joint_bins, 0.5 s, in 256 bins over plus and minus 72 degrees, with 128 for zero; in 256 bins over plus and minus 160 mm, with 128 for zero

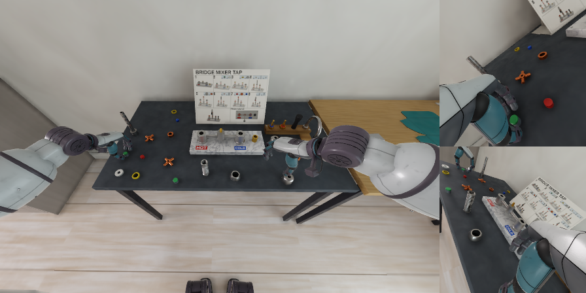R joints 55 73 -46 137 52 -57 29, 524 -226 899, 1 0 -100, 83 55 1, 75, tips 22 9 153, 33 103 155, 9 107 154. L joints 24 67 -10 108 52 -51 19, 636 493 806, 1 1 -100, -100 10 -1, 36, tips 21 -30 153, 33 -86 154, 9 -86 154. Torso joints 458. Base. Head 1 52. Camera 203 1 1409, 62 1 -78, 2 -100 0

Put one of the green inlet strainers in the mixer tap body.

128 128 128 128 128 128 128 129 128 129 128 129 128 128 129 124 128 128 128 128 128 128 128 128 55 128 124 128 128 132 128 128 133 128 128 128 128 128 128 128
